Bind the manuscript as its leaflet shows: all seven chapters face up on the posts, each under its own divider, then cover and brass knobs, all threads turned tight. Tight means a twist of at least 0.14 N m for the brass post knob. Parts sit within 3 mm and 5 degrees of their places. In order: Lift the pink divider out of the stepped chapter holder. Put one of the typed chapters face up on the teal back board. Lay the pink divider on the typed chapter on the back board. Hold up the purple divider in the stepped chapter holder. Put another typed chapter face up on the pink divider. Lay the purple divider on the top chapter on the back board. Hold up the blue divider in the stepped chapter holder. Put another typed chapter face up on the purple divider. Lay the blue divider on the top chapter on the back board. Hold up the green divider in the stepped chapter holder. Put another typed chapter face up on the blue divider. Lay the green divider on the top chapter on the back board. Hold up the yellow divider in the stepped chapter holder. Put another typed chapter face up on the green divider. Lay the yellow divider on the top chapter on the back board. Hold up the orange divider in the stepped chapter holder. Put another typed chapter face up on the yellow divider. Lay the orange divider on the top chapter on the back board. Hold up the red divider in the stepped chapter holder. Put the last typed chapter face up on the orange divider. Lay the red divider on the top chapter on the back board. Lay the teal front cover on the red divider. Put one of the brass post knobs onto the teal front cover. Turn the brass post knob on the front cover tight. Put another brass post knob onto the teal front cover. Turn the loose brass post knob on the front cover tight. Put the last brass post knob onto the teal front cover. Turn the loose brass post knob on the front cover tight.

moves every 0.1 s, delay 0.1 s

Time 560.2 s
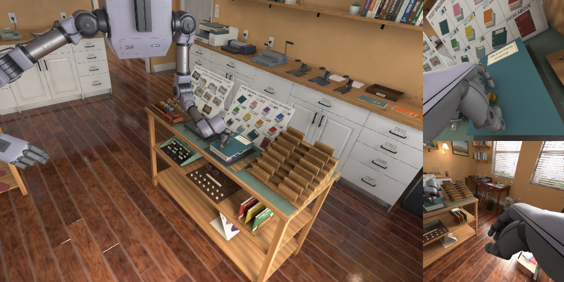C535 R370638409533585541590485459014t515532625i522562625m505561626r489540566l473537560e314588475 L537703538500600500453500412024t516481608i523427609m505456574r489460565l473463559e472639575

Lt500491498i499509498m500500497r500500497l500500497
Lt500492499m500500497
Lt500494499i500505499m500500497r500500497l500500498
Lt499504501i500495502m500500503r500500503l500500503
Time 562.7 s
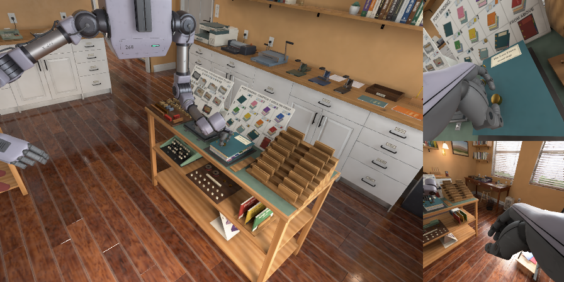C535 R369638409533585541590485459014t515532625i522562625m505561626r489540566l473537560e314588475 L537701538500600500454500411017t515476608i523431610m505456574r489460566l473463560e471639576

hold
hold
hold
Lt500497501i500504500
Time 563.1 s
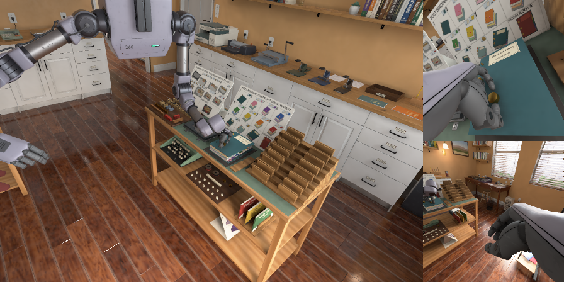C535 R369638409533585541590485459014t515532625i522562625m505561626r489540566l473537560e314588475 L537702538500600500453500411017t515476608i523431610m505456574r489460566l473463560e471639575

Lt500496501i499505500
Lt500496500i499505500
Lt500497500i499505500
Li499505500
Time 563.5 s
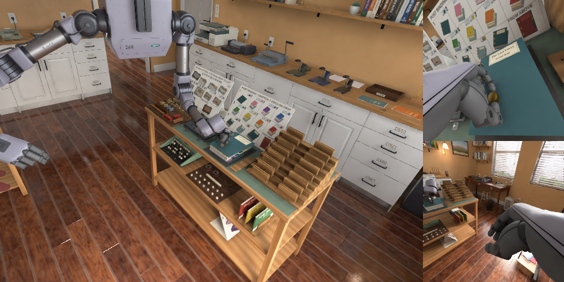C535 R369638409533585541590485459014t515532625i522562625m505561626r489540566l473537560e314588475 L537702538500600500453500412011t515472609i522436610m505456574r489460566l473463560e471639576

Lt500498500i499505500
Lt500500499i500502499
Lt501497498i500504497m500500498r500500498l500500498
Lt501493496i499507495m500500497r500500497
